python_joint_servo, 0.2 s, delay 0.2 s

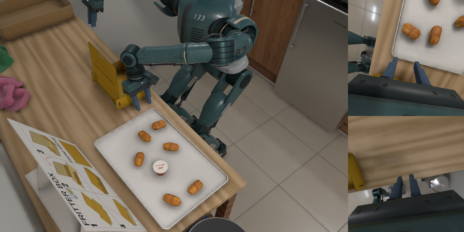R joints 109 68 -84 113 -84 101 -135, 427 -319 979, 22 -3 -98, 0 -100 3, 18. L joints 121 28 -122 91 -68 86 -31, 485 180 905, -3 20 -98, 100 10 -1, 44. Torso joints 261. Base. Camera 903 903 1777, -41 -52 -75, -80 60 1
right.servo_j([1.904, 1.185, -1.473, 1.965, -1.473, 1.763, -2.363])
right.gripper.move(0.018)
left.servo_j([2.119, 0.484, -2.124, 1.590, -1.184, 1.494, -0.549])
left.gripper.move(0.044)
torso.move(0.261)
base.move(0.000, 0.000, 0.000)

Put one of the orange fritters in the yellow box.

right.servo_j([1.903, 1.185, -1.473, 1.964, -1.473, 1.762, -2.364])
left.servo_j([2.118, 0.484, -2.124, 1.589, -1.184, 1.494, -0.549])
base.move(0.004, 0.005, 0.000)
